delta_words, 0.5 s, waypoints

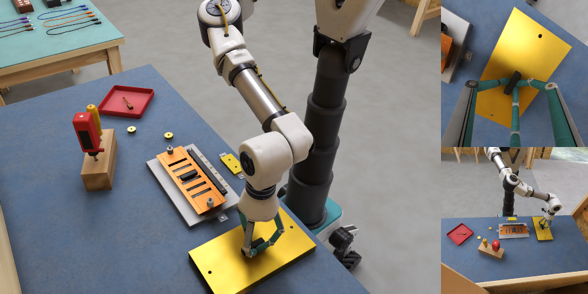R 77 768 507, 0 100 0, 52 0 -85, 11, tips 0 -18 199, 7 6 197, -4 6 199. Base. Camera 808, 0 67 75, 100 0 0

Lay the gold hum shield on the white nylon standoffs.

R up 27 close 11t500515495i492491496m512487494 B500500500
